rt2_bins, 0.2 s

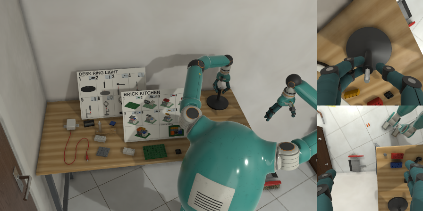R 397 -157 266, 1 -1 -100, -59 81 -1, 126, tips 0 -75 146, 12 74 147, -12 74 147. L 635 240 111, -2 0 -100, -3 -100 0, 21, tips 0 19 145, 12 -19 147, -12 -18 147. Base. Camera -1008 -128 1416, 67 33 -67, 47 -88 3

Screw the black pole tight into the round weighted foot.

0 128 128 128 128 128 128 0 128 128 128 128 128 128 128 128 128 129 128 128 129 128 218 226 128 126 128 128 131 128 128 132 128 128 128 128
